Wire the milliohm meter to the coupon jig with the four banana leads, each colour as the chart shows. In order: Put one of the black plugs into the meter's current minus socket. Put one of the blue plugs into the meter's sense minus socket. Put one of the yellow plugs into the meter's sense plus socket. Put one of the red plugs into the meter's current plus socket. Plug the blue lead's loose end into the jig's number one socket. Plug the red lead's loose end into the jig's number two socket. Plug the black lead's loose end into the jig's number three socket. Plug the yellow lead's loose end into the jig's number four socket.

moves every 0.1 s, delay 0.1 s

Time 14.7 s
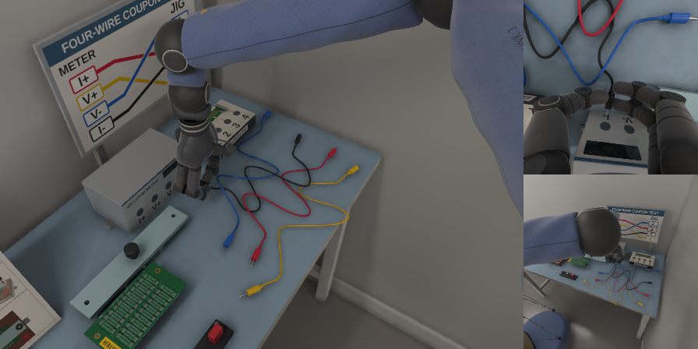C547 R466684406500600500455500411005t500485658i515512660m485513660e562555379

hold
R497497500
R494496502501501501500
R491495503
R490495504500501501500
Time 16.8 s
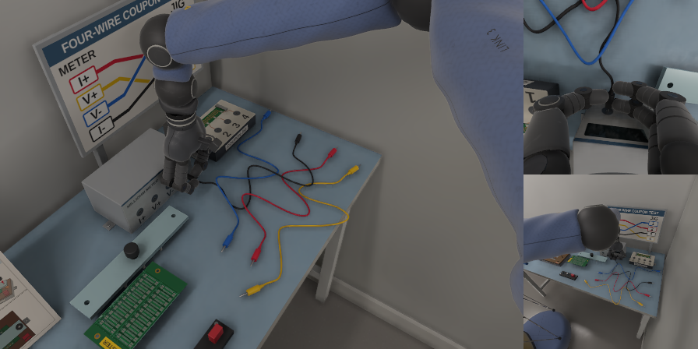C547 R459684410500600500453500411004t500486658i515512660m485513660e555556379

R497498500t500516490
R496497500m500485492
R495497501
R494498502
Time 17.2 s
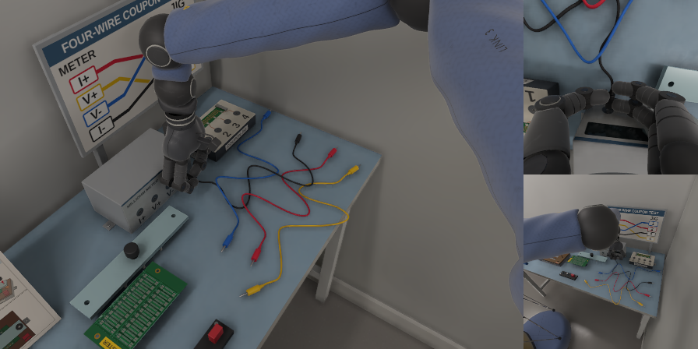C547 R458684411500600500453500412002t500487657i515511659m485512660e554556379

R494498502t500516490
R494497502
R494497502
hold
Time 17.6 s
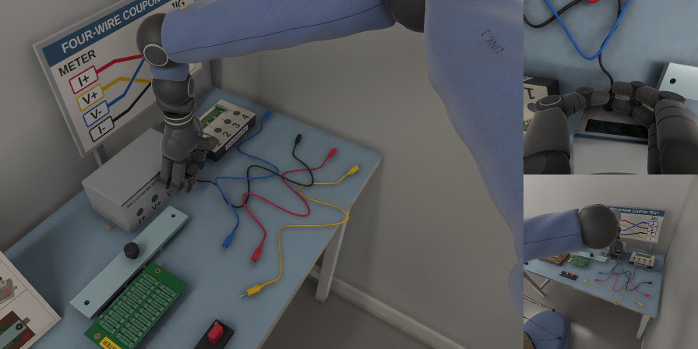C547 R457684412500600500453500412002t500487658i515511660m485512660e553557379

hold
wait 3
R497497499t500514491i500488493m500486492
R498497499t500506496i500495497m500494496
R499497499t500497500i500504500m500503499
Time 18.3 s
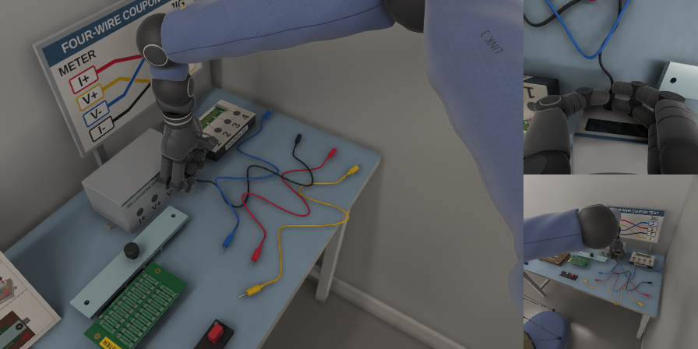C547 R457684412499600500454500411002t500487658i515511660m485512660e553557379

Rt500494501i500507500m500506500
R498496498t500494501i500507500m500506500
R498495498t500495501m500506500
R499491498t500495500i500505500m500509500
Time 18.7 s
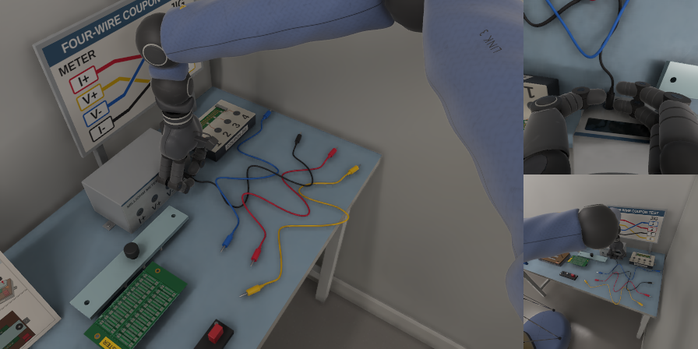C547 R457683412500600500453500412015t500480658i515518660m485516659e553556379

R500486497t500497500i500503500m500509501
R505482492m500507501
R511482486500498500500e514491499
R517487479500490500500m500498500e521491499
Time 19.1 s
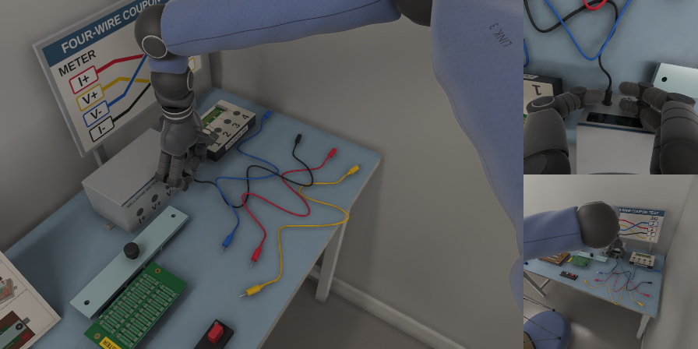C547 R459678409499600501454500411023t500477658i515521660m485525660e557553379

R520492474500480500500e523494499
R518496475500474500500m500497500e518493498
R515500478500471499500m500498500
R513500481500470499500
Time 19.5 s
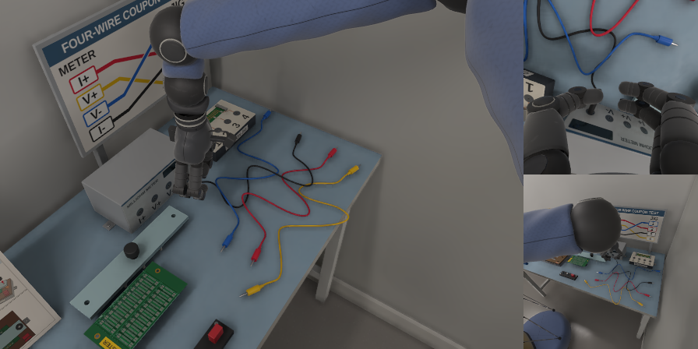C547 R467676399499600501489501401022t500477658i515521660m485522660e566550378

R512498483500470499500
R513501482499470499500
R512501482499470499500e508496499
R512502483500470499500e508496499
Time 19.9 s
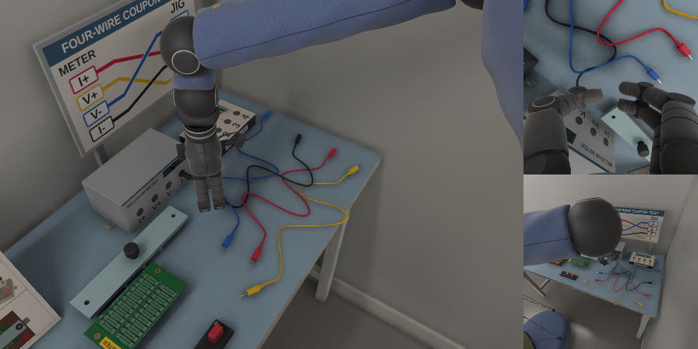C547 R472677393499600501528501404022t500477658i515521660m485522660e570548378

R511502483500470500500e508496498
R512503482500470500500e509498498
R512503482500471499500
R512504482500471499500
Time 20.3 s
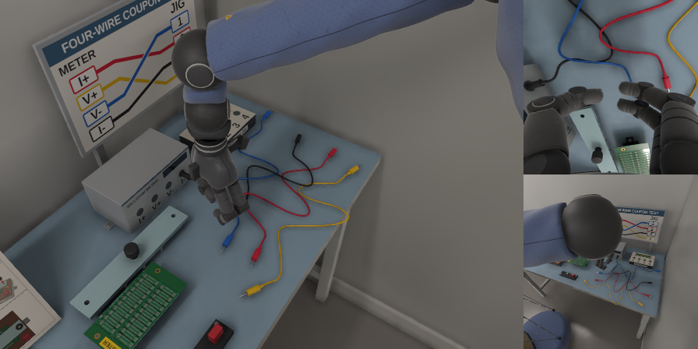C547 R478678385500600501571501430022t500477658i515521660m485522660e575545377

R512507482499473500500
R512507483499477500500
R510508485500483500500
R506508489500491500500
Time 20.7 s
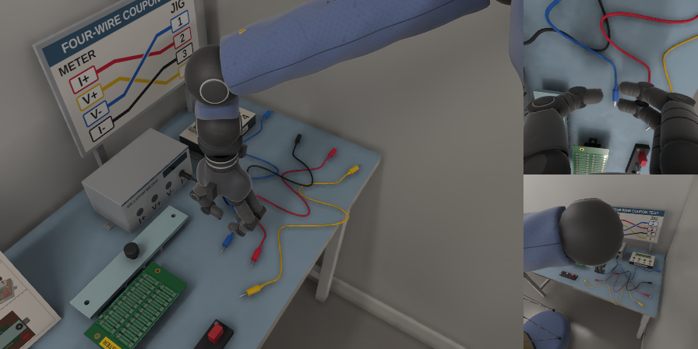C547 R482682378500600500591500458022t500477658i515521660m485522660e579547376

R503507493500497500500
R501504497
hold
hold
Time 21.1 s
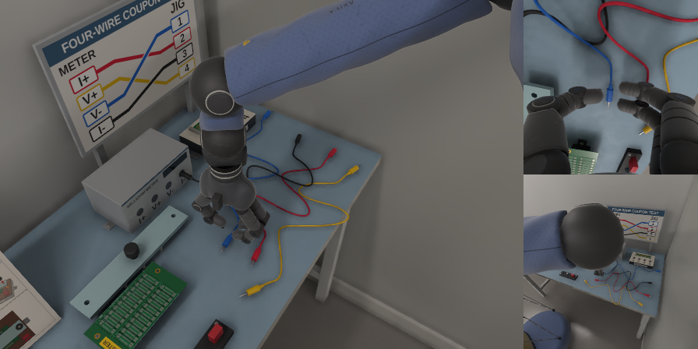C547 R483685376500600500592500460022t500477658i515521660m485522660e579548376

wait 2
R499502498500501499500
R498507496
R498511496500502500500e494504502
R498512497e495506501
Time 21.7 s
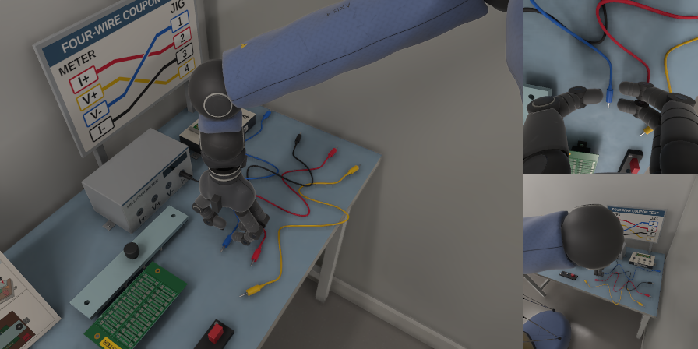C547 R483687376500600500591500459022t500477658i515521660m485522660e578549376

R499511498
R500510497
R500503499
R501504498
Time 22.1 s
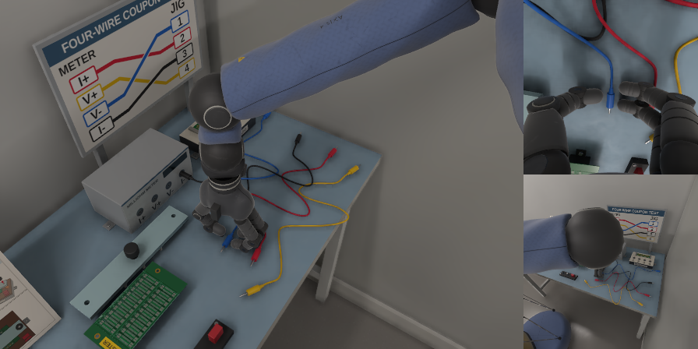C547 R482692376500600500591500458022t500477658i515521660m485522660e576551377

hold
hold
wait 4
R499499499t500504500i500496500m500496500
hold
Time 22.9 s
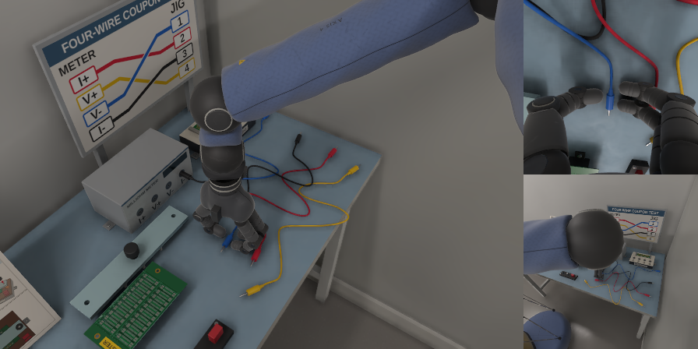C547 R483693375500600500591500458020t500478658i515521660m485521660e576551377

Rt500504500i500495500m500495500
Rt500503500i500495500m500496500
Rt500503500m500496500
Rt500503500i500497500m500496500
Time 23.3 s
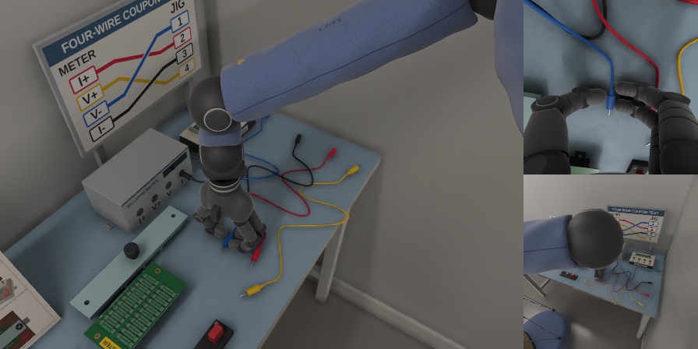C547 R482693375500600500591500458011t500482658i515515660m485516660e576551377

Rt500504500
Rt500500499m500499500
Rt500503498i500497499m500497499
Rt500504497i500495498m500496498
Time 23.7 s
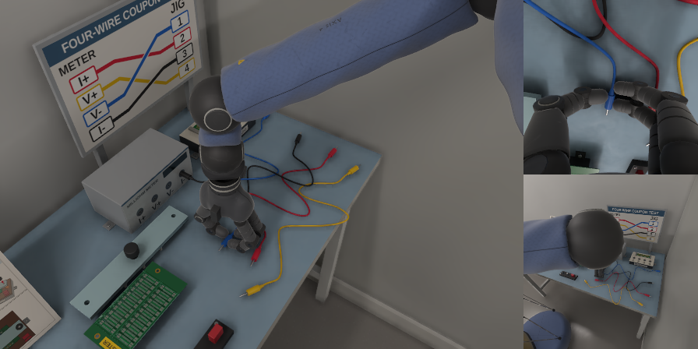C547 R482693375500600500591500458007t500484658i515513660m485514660e576551377

R500498498
R500494499t500504498
R499490499m500496499
R498484500501505500500
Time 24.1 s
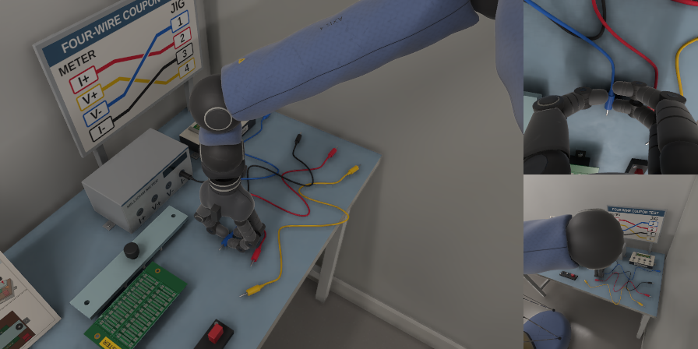C547 R482691376500600500591500458005t500485657i515512659m485513659e576551377

R496481502502511499500
R492481506502518499500t500505498m500496498
R489485509503523499500e487495502
R488488511504527499500i500496498
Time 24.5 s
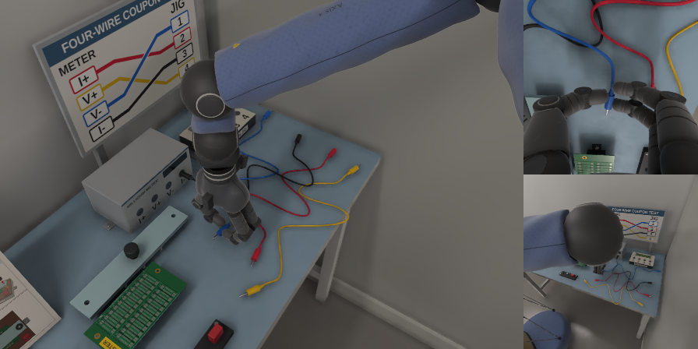C547 R480684378501600503578501437005t500485658i515512659m485513660e574548377

R488491511504528499500
R488494510504529499500
R489494510504529500500
R489496509505528500500e485503502
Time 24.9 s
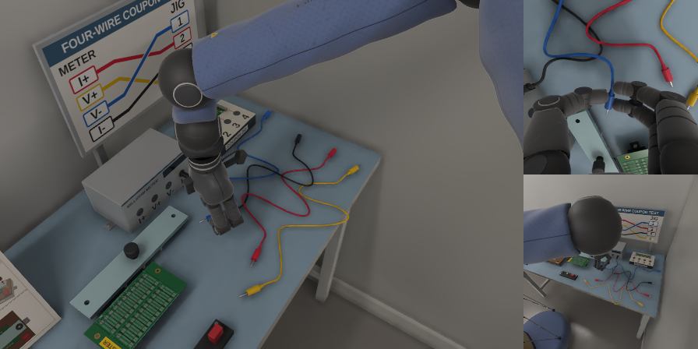C547 R475682384505600507545504411005t500485658i515512659m485513660e568548378

R489496509506528500500e483502502
R487497509506528501500e481501501
R487497510506528501500e481503501
R487498510506527501500
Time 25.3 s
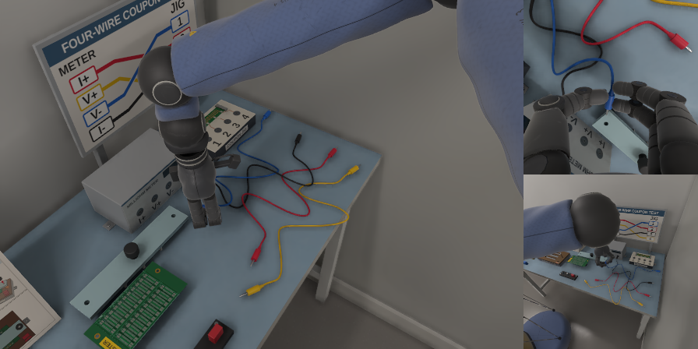C547 R470681388507599512509511401005t500485658i515512659m485513660e562548378

R486498511506527502500
R486501511506526502500
R485501511505524502500
R484502510504518502500
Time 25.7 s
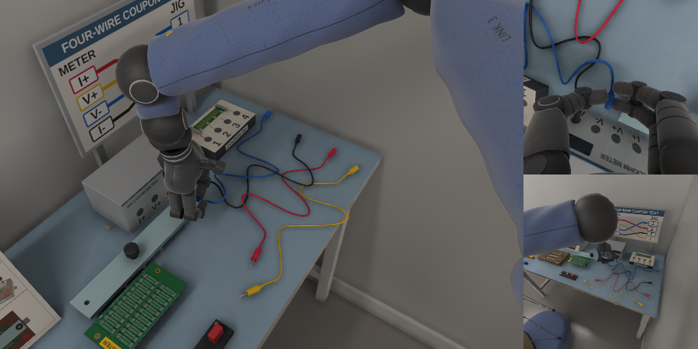C547 R464682394511598516466519408005t500485658i515512659m485513660e551552379

R485502510503511502500
R488502508502505501500e487504500
R492502505e490503500
R496500501e495503500
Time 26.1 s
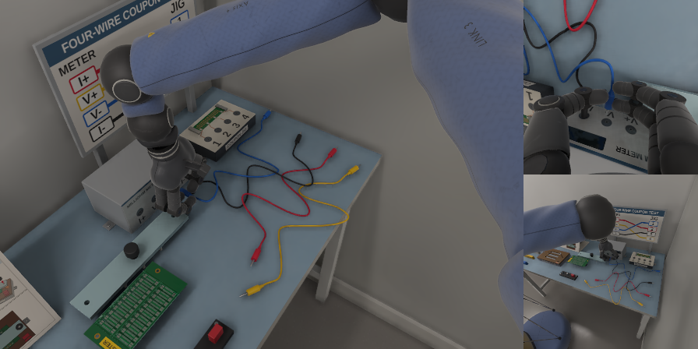C547 R458683398512598517456521413005t500485658i515512659m485513660e546553379

Re499503500
R500498499
hold
R499498499
hold
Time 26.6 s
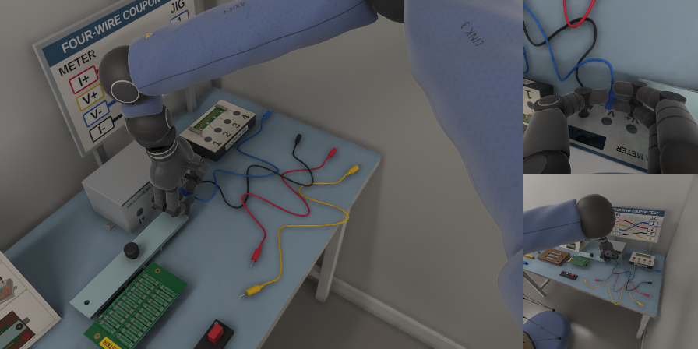C547 R458683398511598517456521412005t500485658i515512659m485513660e546553379

hold
hold
R497497499
R494496499
R493497500501500501500
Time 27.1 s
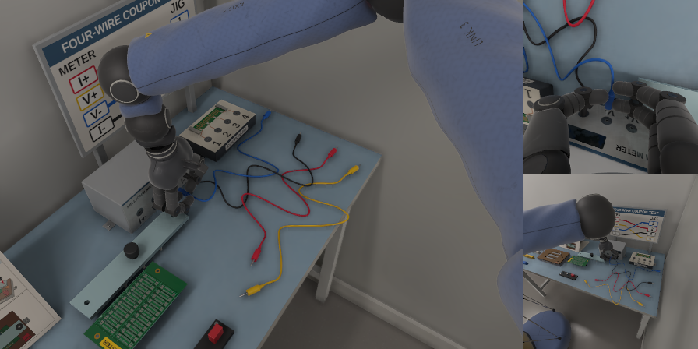C547 R457683398511598518456521412005t500485658i515512659m485513660e544553379

R495499501
R497500501
R496501501
R496500501
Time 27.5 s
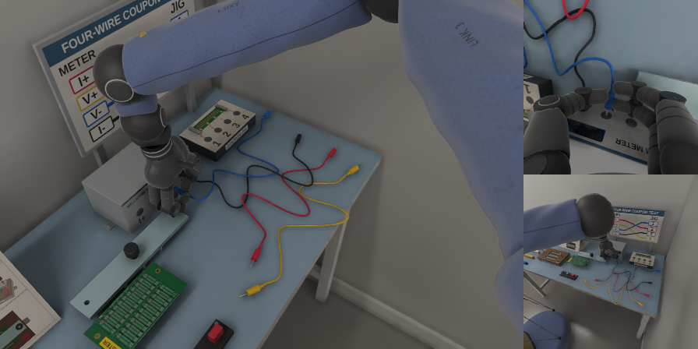C547 R455683399511598518456521413005t500485658i515512659m485513660e543554379

R496499502
R496497502
R496497501
hold
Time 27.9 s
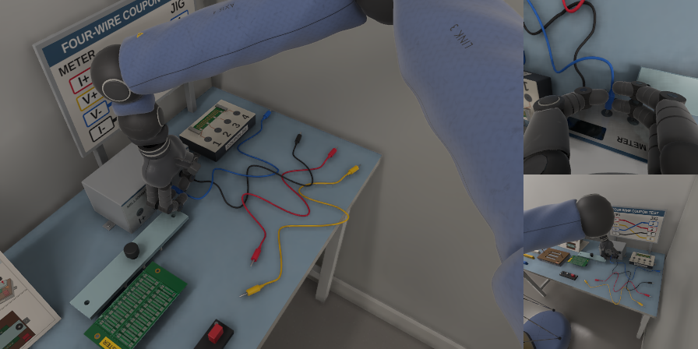C547 R454684400511598518456521413004t500485658i515512659m485513660e542554379

R498498499
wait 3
Rt500509495i500493497m500492496
Rt500514491i500488494m500487493
R498498499t500516490i500487493m500486492
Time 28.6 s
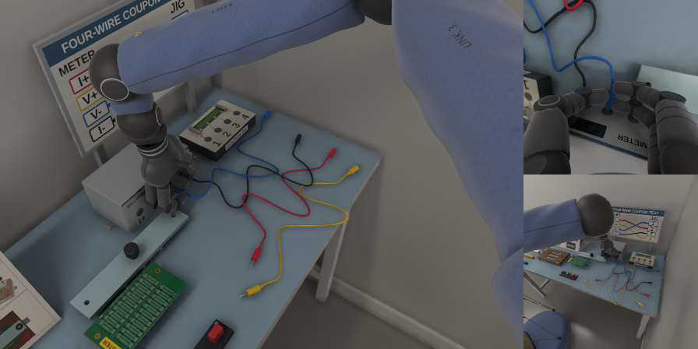C547 R453684401511598518456521413004t500486658i515511659m485512660e542554379

R497498500t500515491i500488494m500487493
R496498501t500513493i500489495m500489494
R495498501t500513492m500488493
R495498501t500512493m500489494
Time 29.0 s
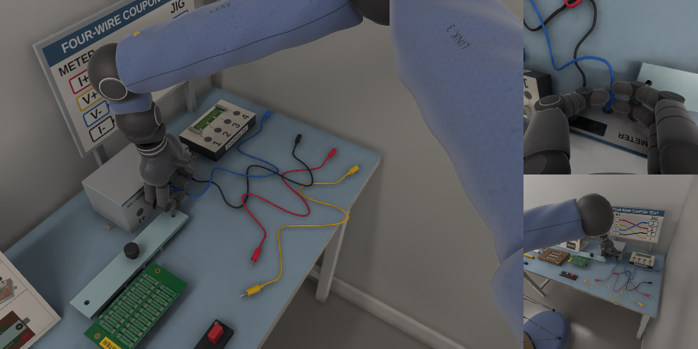C547 R452684401511598518456521413002t500486658i515511659m485512660e540554379

R494497502t500510495i500491496m500490496
R494497502t500508496i500493497m500492497
R494498501t500506497i500495497m500494497
Rt500504498i500496498m500495498
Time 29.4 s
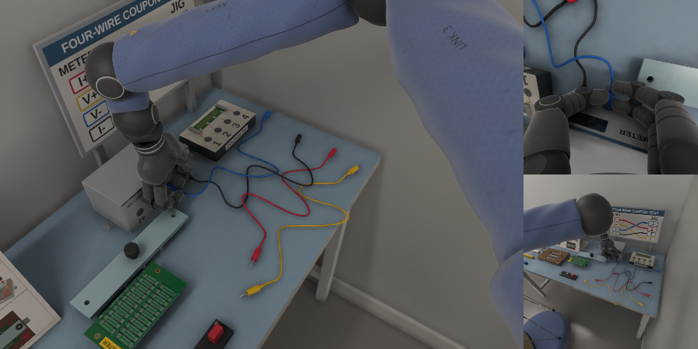C547 R451684402511598518456521413003t500486658i515511660m485512661e539554379

hold
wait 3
R498498499t500503498i500498498m500497498
R499498499t500500499i500501499m500501499
R499498498t500496500i500506500m500505499
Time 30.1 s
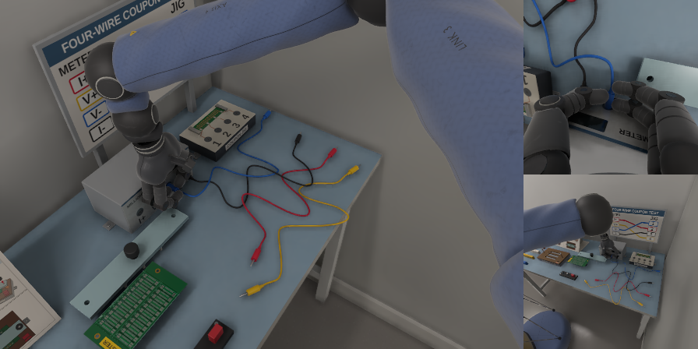C547 R451684402510598518456521413004t500485659i515511660m485512661e539554379

R499497498t500495500i500507500m500505499
Rm500505500
R500497498t500497500m500505500
R499493497t500496500i500504500m500508501
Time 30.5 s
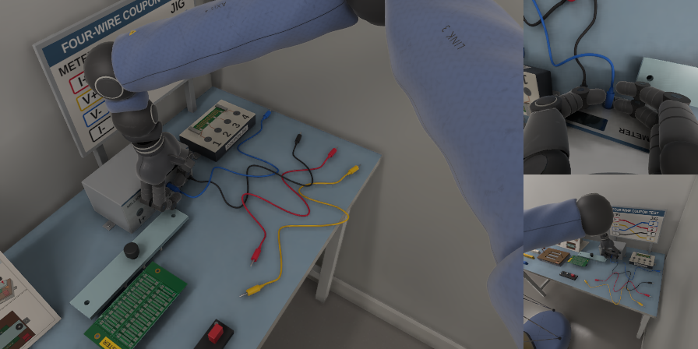C547 R451683402510598518456521413014t500480659i515518660m485517660e540554379

R499488496t500497500m500508501e499495500
R503485492m500506500e502490499
R508484486m500501500e504482499
R518488476499499499500m500498500e511480499
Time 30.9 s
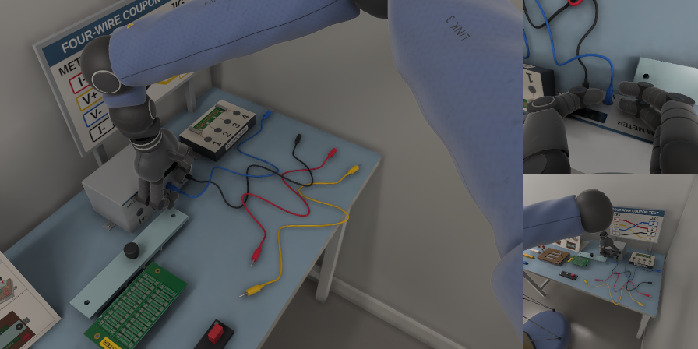C547 R451679401510598518456521413023t500477658i515521660m485524660e540551378

R525488468498496500500m500497500e521484500
R532495461497490499500e531495501
R534497461495483499500e535499500
R534499461493478499500e537500499
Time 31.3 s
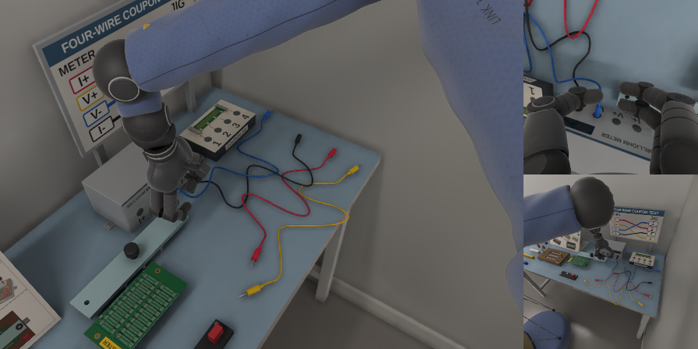C547 R461676388510598517463520409022t500477658i515521660m485522660e549544378

R533501461492475499500
R533502460492473499500
R533503461493472499500
R533504462493473500500
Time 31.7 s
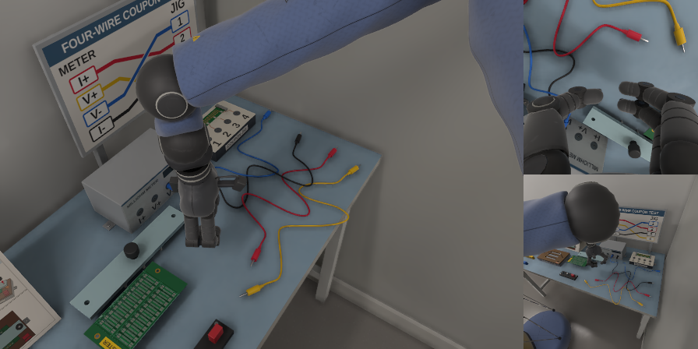C547 R477677369505599510503509400022t500477658i515521660m485522660e570544377

R533505462493474501500
R531507464494477501500
R529508466496481501500
R523509472497487501500
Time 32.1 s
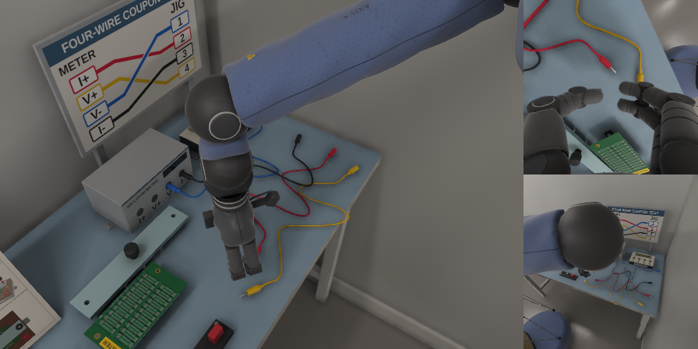C547 R491680354501600503538502408022t500477658i515521660m485522660e585548375

R517509478498492501500
R510508486
R505506493
R502504497499500499500
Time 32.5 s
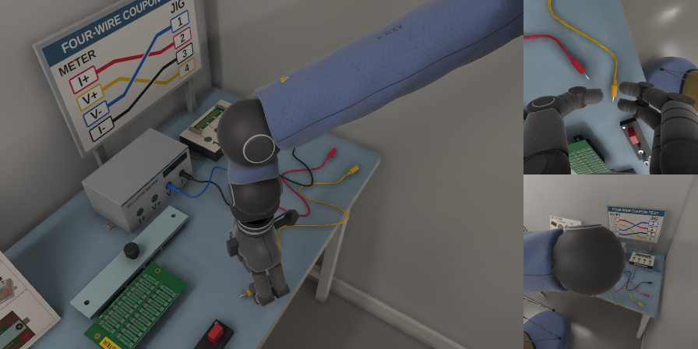C547 R497683346499600501548501412022t500477658i515521660m485522660e590551374

hold
R500499499500500500500
R500498498
hold
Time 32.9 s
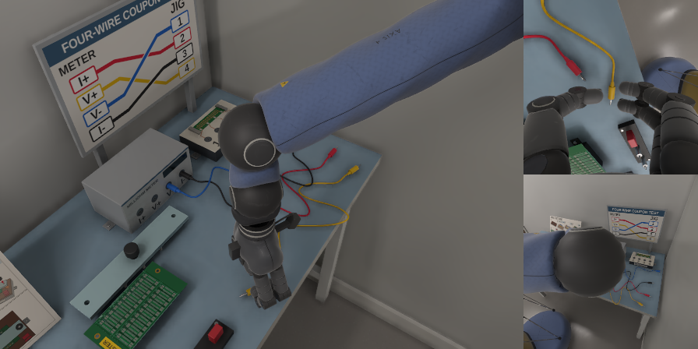C547 R498685346500600500548500412022t500477658i515521660m485522660e590552374

hold
hold
R500503499
R501508498
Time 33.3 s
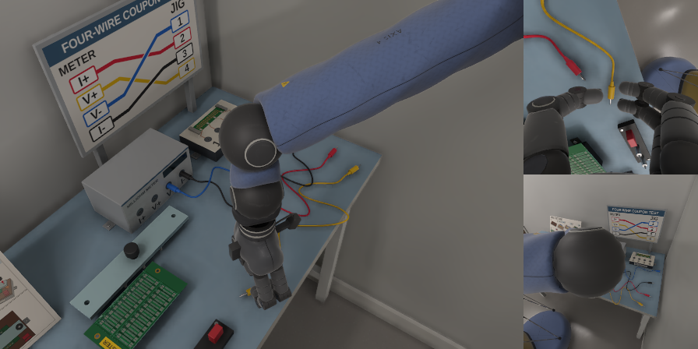C547 R498685346500600500548500412022t500477658i515521660m485522660e590552374

R501511498
R501512498
R501511498e498505501
R500508499
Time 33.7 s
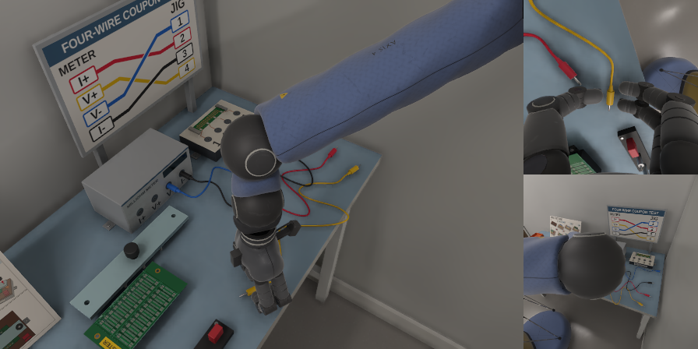C547 R498691345500600500548500412022t500477658i515521660m485522660e589555374

R499505499
R500504498
R500500499
hold
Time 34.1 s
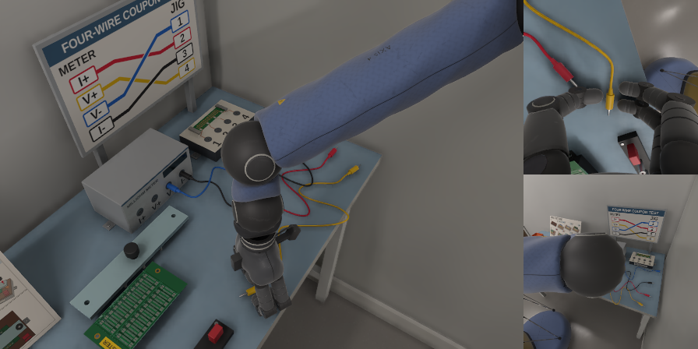C547 R498693345500600500548500412022t500477658i515521660m485522660e588556375

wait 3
Rm500500501
R500499500t500504501i500496501m500496501
Rt500504500
Rt500505500i500495500m500495500
Rt500504500i500495500m500495500
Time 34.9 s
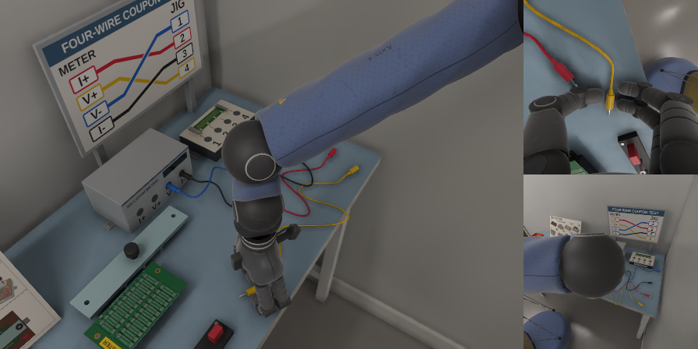C547 R498693345500600500548500412016t500480659i515518660m485519660e588556374

Ri500495500m500495500
R499499499t500503500m500496500
Rt500500499i500499500m500499500
Rt500501498i500499499m500499499
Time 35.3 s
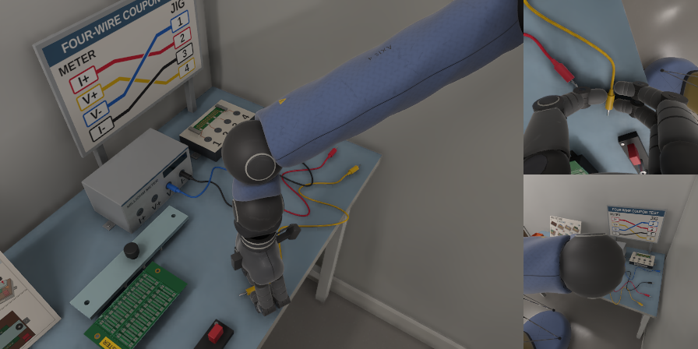C547 R498693346500600500548500412008t500483659i515514660m485514660e588556374

Rt500504497i500496498m500496498
Rt500505498
R500498499
R500494499i500497499m500496499
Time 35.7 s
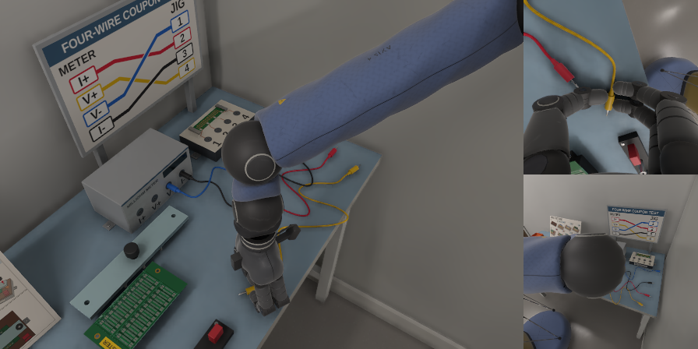C547 R498693346500600500548500412005t500485657i515512659m485513659e588556374

R499489500
R495484503501502500500t500504498
R490481508501505499500i500496498m500495498
R480482517502511498500
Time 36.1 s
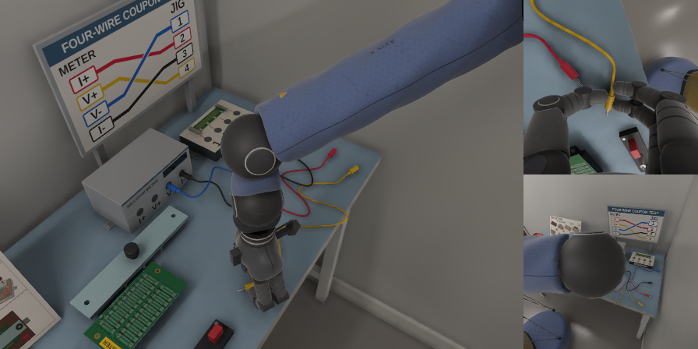C547 R497688347500600501546501411005t500485657i515512659m485513660e588553375

R471484525503517498500e471490506
R466487531505523498500e464490507
R465490532506527498500e460492506
R464493532507529499500
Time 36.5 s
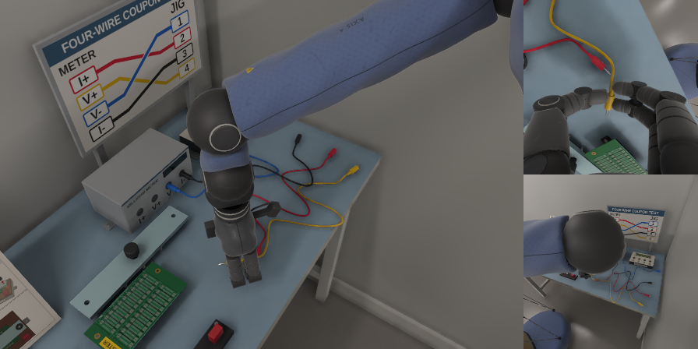C547 R485682359504600505519504402005t500485657i515512659m485513660e572549377

R465495531508528499500
R464495531508527500500
R463498531508526501500e457502502
R463500532508524501500
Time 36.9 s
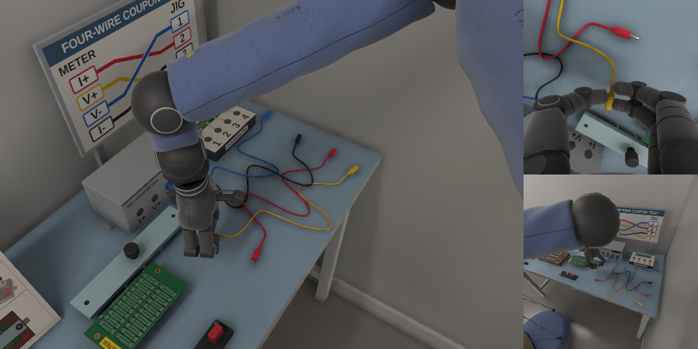C547 R471681371508599511483513402005t500485657i515512659m485513660e559549379

R464501529507519501500
R470503523504511501500
R477503518
R485503512501500500500
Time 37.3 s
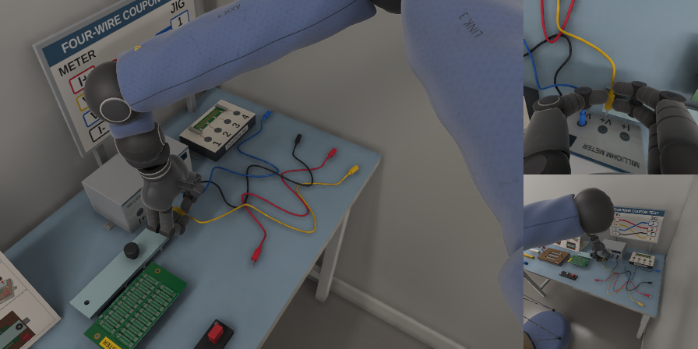C547 R455682385512598516456520413005t500485657i515512659m485513660e541551379

R490502506
hold
hold
R500498499
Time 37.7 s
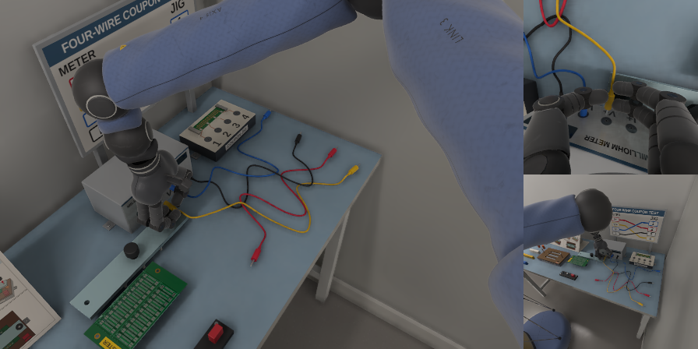C547 R452683388512598517456520413005t500485657i515512659m485513660e538552378

Re500499500
hold
hold
hold
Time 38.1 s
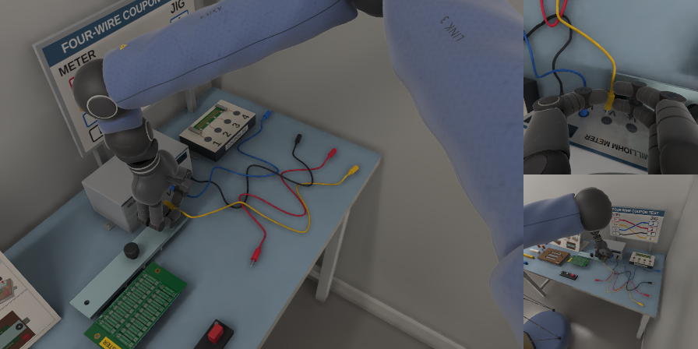C547 R452683388511598517456521413005t500485657i515512659m485513660e538551378

R497497499501499500500
R495496500
R494497500
R495500501500499501500
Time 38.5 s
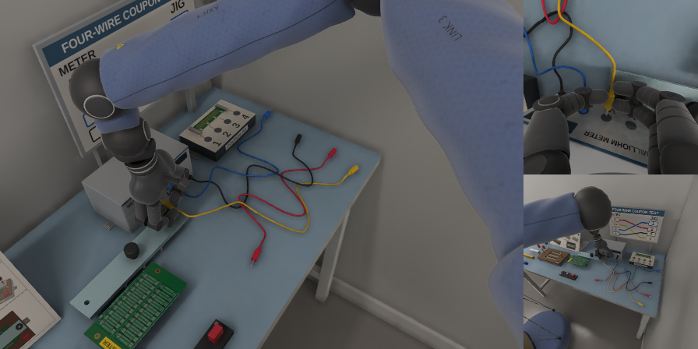C547 R450683389511598518457521412005t500485657i515512659m485513660e537551378

R496501502
R497501502
R496500501
R496499501
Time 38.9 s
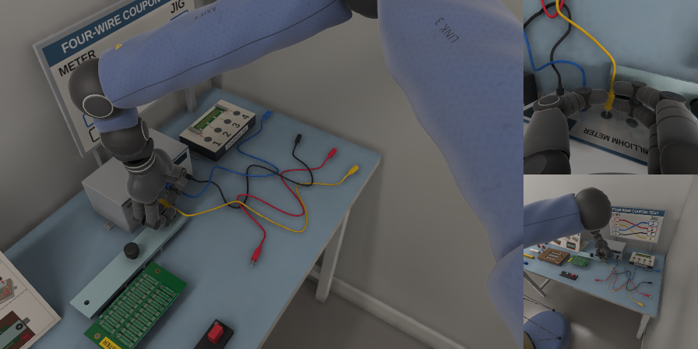C547 R449684390510598518457521412005t500485657i515512659m485513660e536551378

R496497501
R497497501
hold
R499498499t500505498
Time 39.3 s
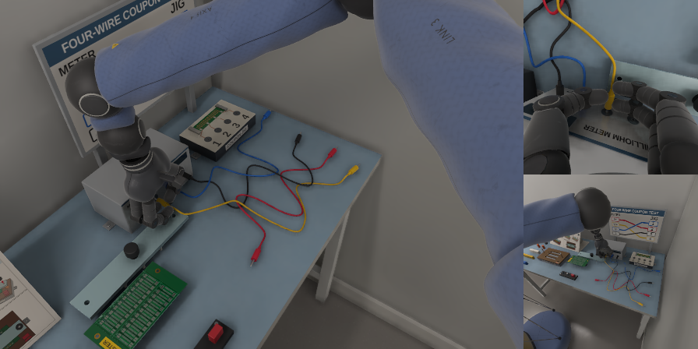C547 R447684391510598518457521412005t500485658i515512659m485513660e535552378

hold
R499498499
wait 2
Rt500506497i500495498m500494497
R499498499t500512494i500490496m500490495
